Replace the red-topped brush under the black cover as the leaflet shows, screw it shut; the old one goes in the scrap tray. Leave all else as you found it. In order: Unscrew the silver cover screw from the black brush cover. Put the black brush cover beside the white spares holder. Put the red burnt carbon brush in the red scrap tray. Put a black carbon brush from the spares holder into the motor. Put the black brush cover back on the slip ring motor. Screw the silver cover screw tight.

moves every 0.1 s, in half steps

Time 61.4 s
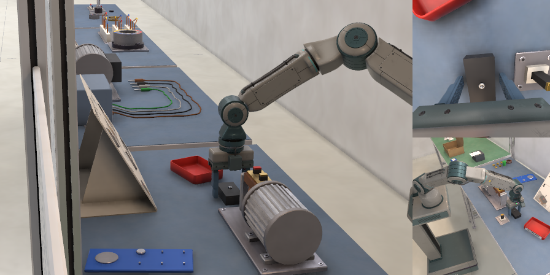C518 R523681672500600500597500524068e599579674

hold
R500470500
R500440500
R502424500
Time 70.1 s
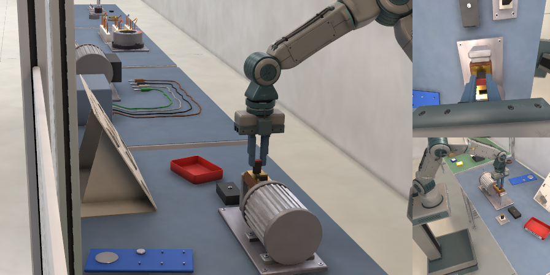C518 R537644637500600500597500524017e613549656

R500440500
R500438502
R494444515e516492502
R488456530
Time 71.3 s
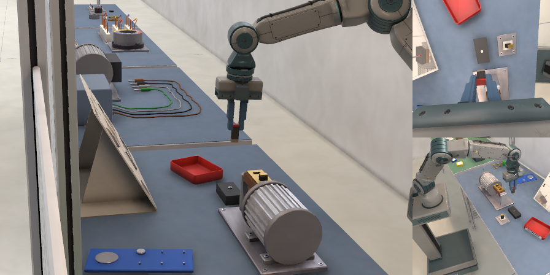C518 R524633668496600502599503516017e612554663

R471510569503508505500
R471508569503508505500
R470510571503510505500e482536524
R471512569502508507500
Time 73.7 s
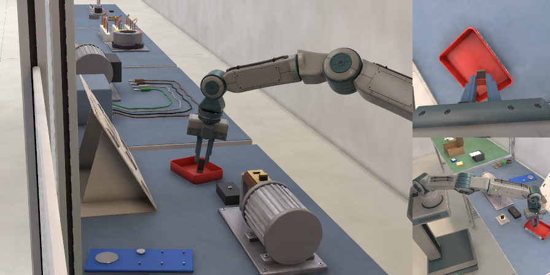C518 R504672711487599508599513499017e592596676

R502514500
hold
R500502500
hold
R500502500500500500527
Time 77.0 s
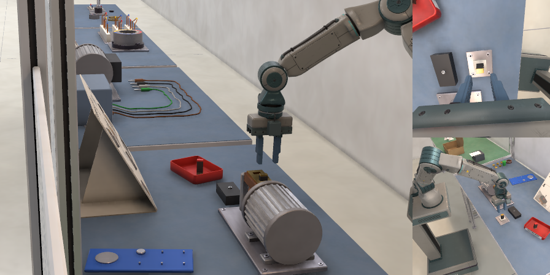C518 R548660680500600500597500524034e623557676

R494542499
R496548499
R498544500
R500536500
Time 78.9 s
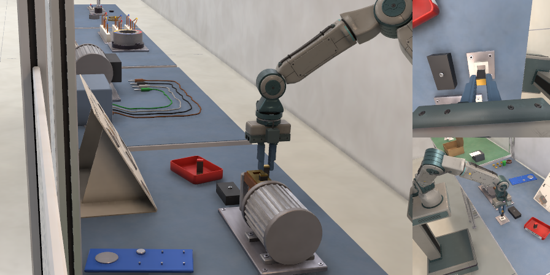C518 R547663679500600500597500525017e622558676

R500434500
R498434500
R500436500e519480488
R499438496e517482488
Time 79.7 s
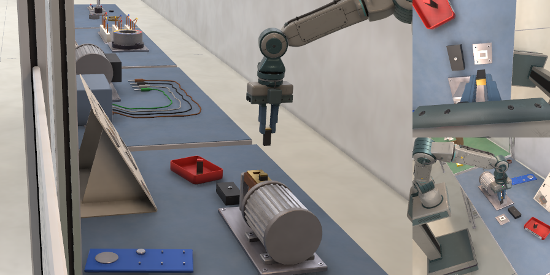C518 R546637675500600500597500525017e628548668

R489468454
R486478447
R487488445
R488496441
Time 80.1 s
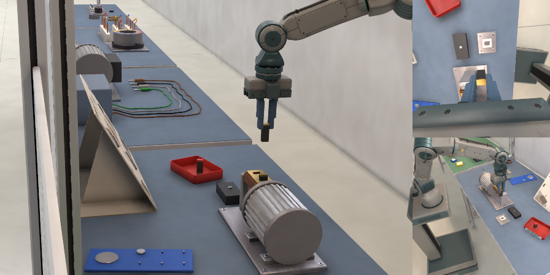C518 R543632665500600500597500525017e627546663

R488498439
R486500439
R486500439
R486500439
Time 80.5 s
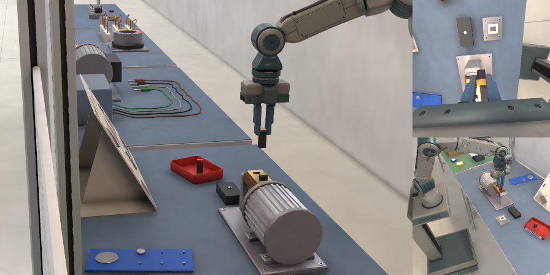C518 R540632651500600500597500525017e623545658

R486500441
R487508445e480506491
R489518452
R492532467
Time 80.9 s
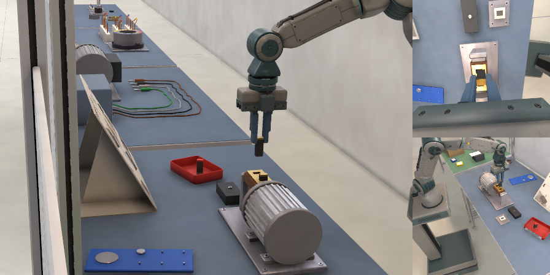C518 R537634640500600500597500525017e618545656

R495538480
R498526491
R501508496
hold
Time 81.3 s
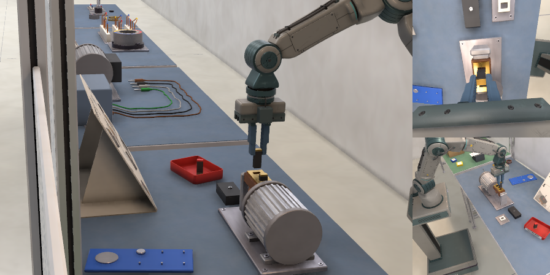C518 R537639637500600500597500525017e616547655

hold
R500510502
R500518502
R500522500
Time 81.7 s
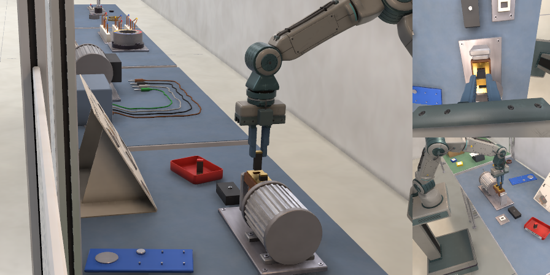C518 R537641637500600500597500525017e615548656

R500520500
R500514500
hold
hold
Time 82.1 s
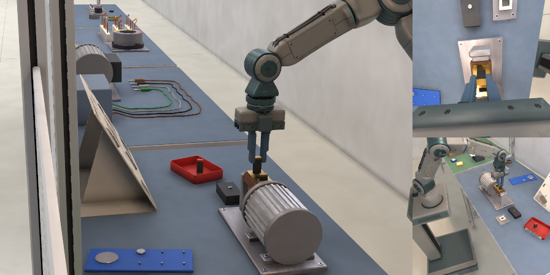C518 R537644637500600500597500525017e614549656

hold
R500510500
R500520500
R500526500
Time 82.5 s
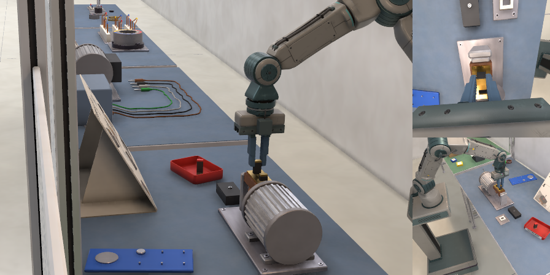C518 R537647637500600500597500525017e613549657

R500524500
R500522502
R500516502
R500508500
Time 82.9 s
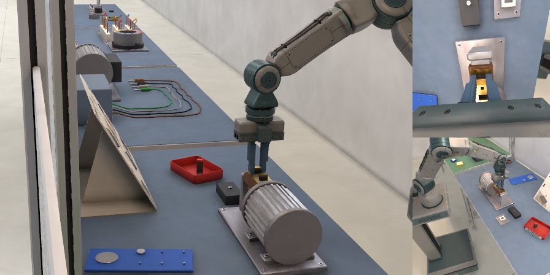C518 R537650637500600500597500525017e612551657

hold
hold
R500506500500500500517
hold
hold
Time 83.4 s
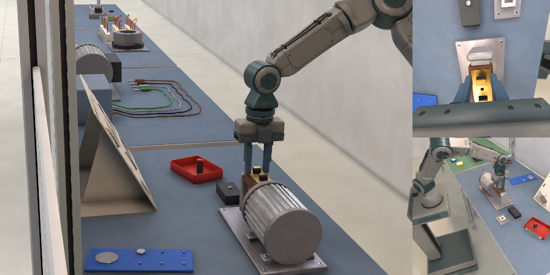C518 R537651637500600500597500525034e611551657

R500502500
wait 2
R500472500
R499446504500500500540
R494440515
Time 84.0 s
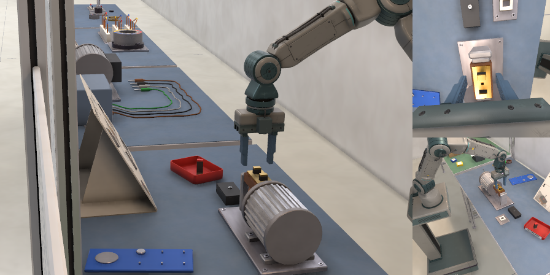C518 R537645637500600500597500525055e614549656

R488454530
R480472547
R477488558
R475498566
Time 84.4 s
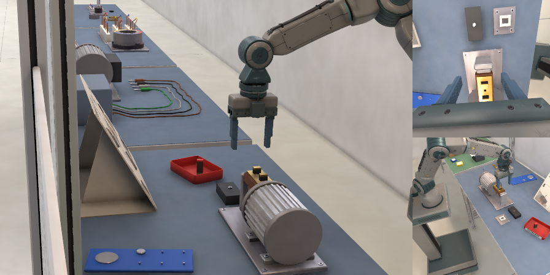C518 R533638646500600500597500525074e615550659

R473502567e488530532
R473502567
R473502566
R476508562
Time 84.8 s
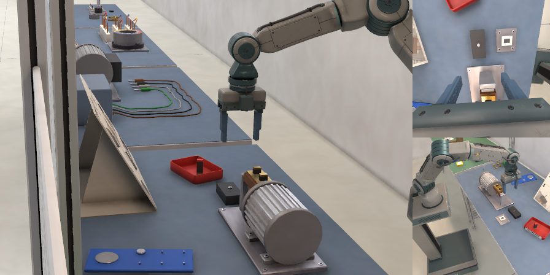C518 R527639663500600500597500525074e612556665

R478518556
R483532545
R485546533
R491558520
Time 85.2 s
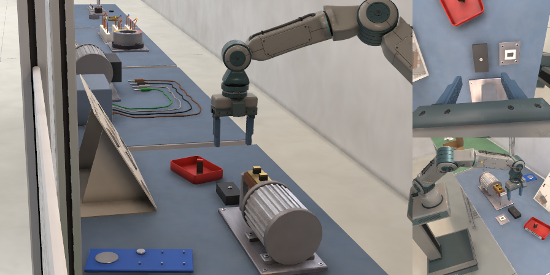C518 R523647672500600500597500525074e608563669

R496566509500502500500
R500570502
R500570500
R500568500
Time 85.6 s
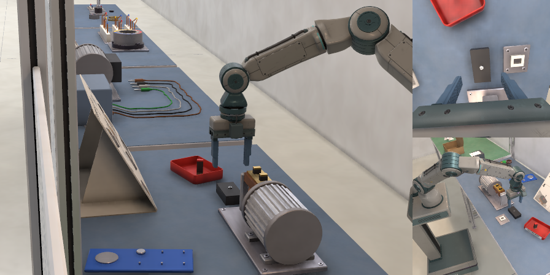C518 R523662673500600500597500524074e604569671

R500562500e489528512
R500536500e494518509
Re499506504
hold
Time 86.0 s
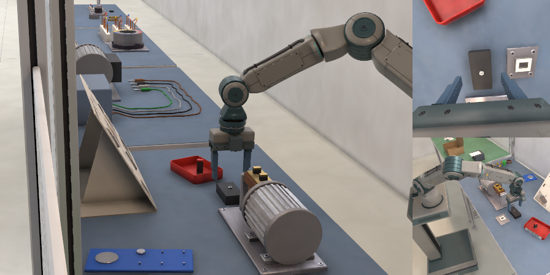C518 R523668672500600500597500524074e602573673

hold
R500520500
R500540500
R500548500500498500500
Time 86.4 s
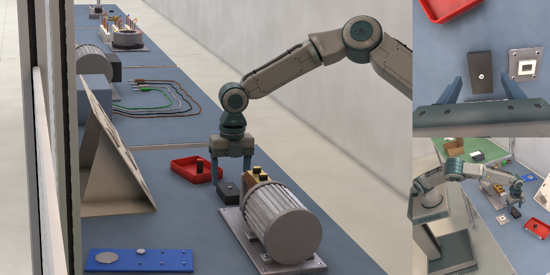C518 R523674673500600500597500524074e601575673

R500542500
R500532498
R500522500
R500512500
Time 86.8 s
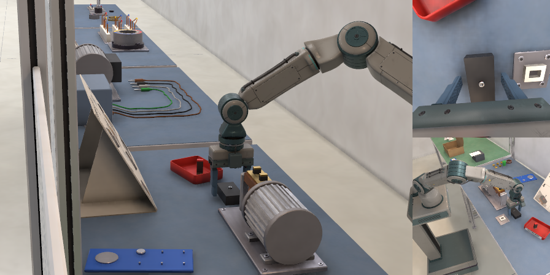C518 R523680673500600500597500525074e599579674

hold
hold
R500500500500500500460
R500500500500500500460
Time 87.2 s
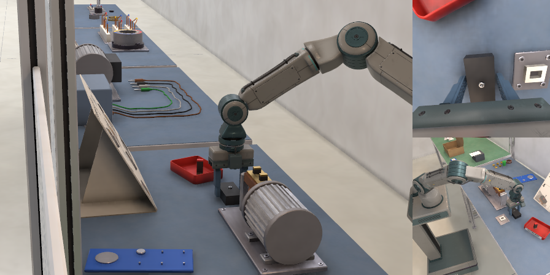C518 R523681673500600500597500525047e599579674

R500500500500500500460
R500498500500500500490
R500498500500500500490
R500500500500500500490
R500500500
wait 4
R500472500
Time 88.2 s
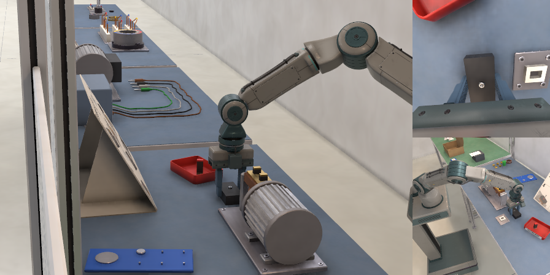C518 R523680673500600500597500525048e599579674

R500444500
R500432498
R500434498
R500434500
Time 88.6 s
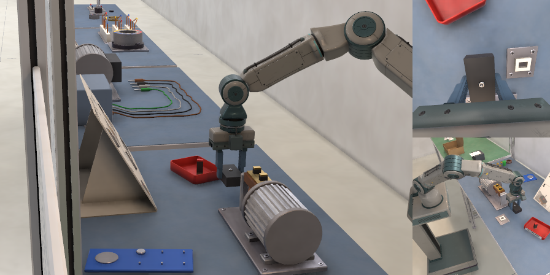C518 R523666672500600500597500525048e602572672

R500434500e517476496
R500436502
R500436502
R500436498500500500500
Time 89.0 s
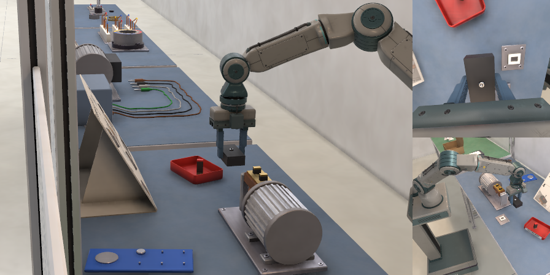C518 R523654673500600500597500525048e606567671

R501436496
R504442491
R506448483
R512458470
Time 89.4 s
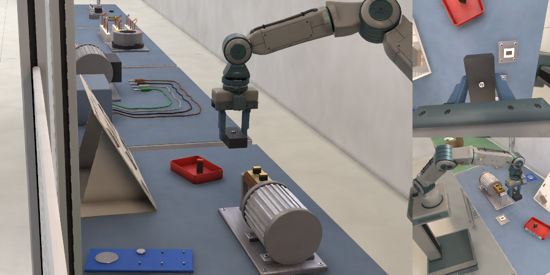C518 R524640670500600500597500525048e609561668

R516468459
R520482451
R522492446
R521498441e514478485
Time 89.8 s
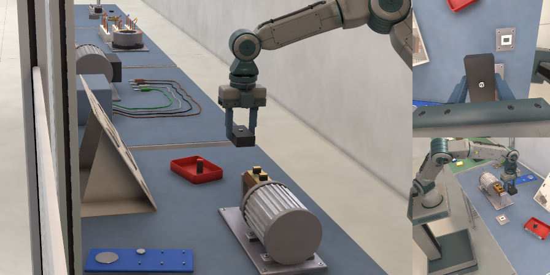C518 R528636659500600500597500525048e612555663

R521498439e512480484
R523500442e511480482
R523500440
R523498440
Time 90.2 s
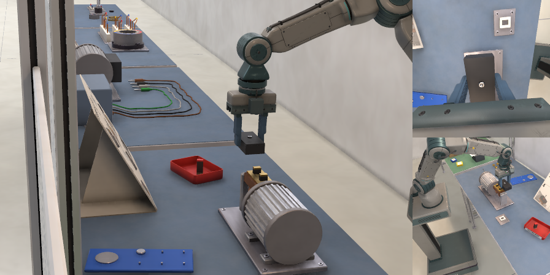C518 R533637646500600500597500525048e614550659

R523498442
R522502444
R519508447
R514522458
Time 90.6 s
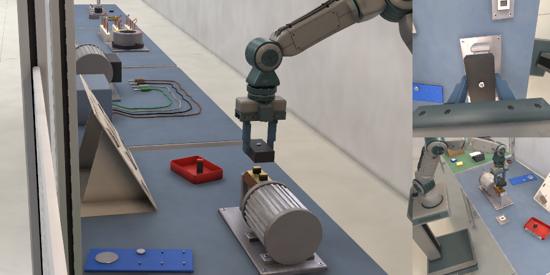C518 R537638634500600500597500525048e616546654

R511532472
R505524487
hold
hold
R500500500
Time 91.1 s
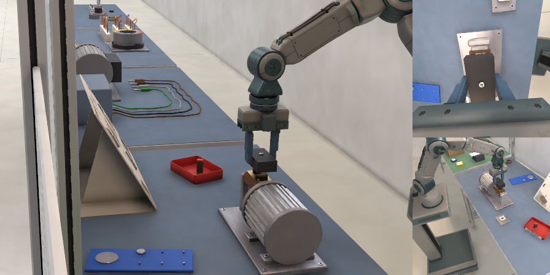C518 R538642631500600500597500525048e615547653

R500502500
R500518500
R500532500
R500534500
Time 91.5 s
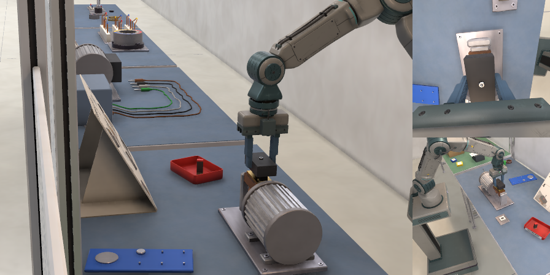C518 R538644631500600500597500525048e613548654

R502526500
R502520500
R500516500
hold
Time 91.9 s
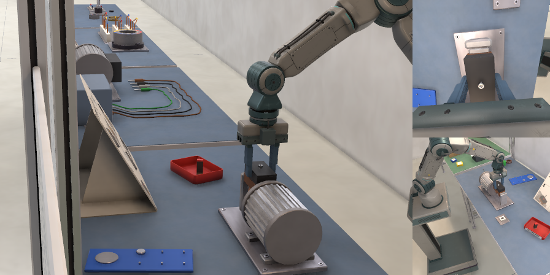C518 R538650631500600500597500525048e611549654

R500504500
hold
hold
R500504500500500500512
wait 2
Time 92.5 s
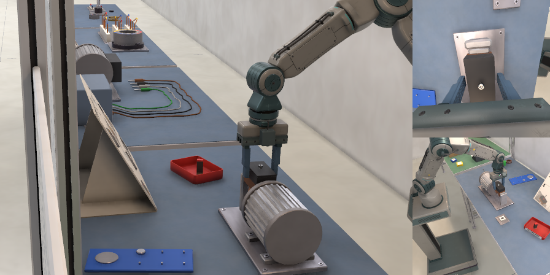C518 R538651631500600500597500525060e611550654

R500500500
hold
hold
R500478500
R500460498e515488499
